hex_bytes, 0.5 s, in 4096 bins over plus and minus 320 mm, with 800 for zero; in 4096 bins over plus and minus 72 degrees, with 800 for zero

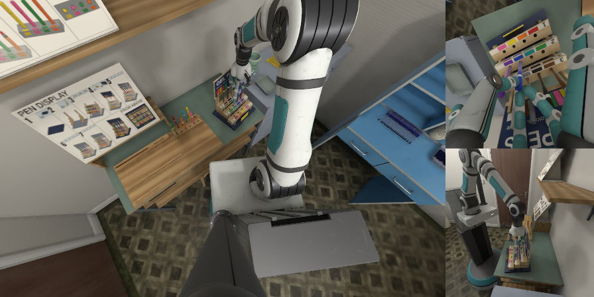R 90 633 611, 1 100 2, -84 0 55, 14, tips 0 -15 147, 106 -34 135, 9 12 146, -9 12 146, -107 -34 135. Base. Camera 1706, 0 93 36, 100 0 0

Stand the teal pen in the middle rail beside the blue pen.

86C7BD6F67FE7FF743E838008008008147FE7EC8008008008008008007FA7FC7FA800800800
